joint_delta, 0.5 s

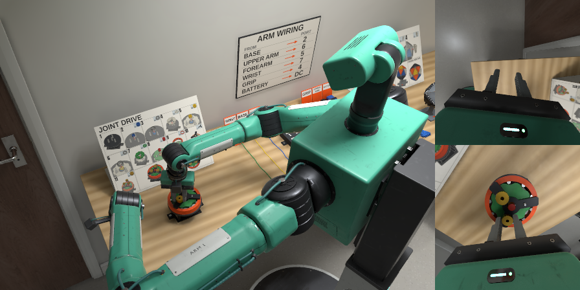R joints 62 -15 -80 66 -122 93 126, 510 234 907, 1 0 -100, -75 -66 -1, 25. L joints 67 82 -87 114 -121 66 -77, 509 504 945, 30 17 -94, 86 -48 18, 36. Torso joints 720. Base. Camera -191 769 1996, 50 -52 -69, -72 -70 1

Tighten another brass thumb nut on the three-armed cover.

R489497514499483512627490 L500500500501500501501500 B500500500
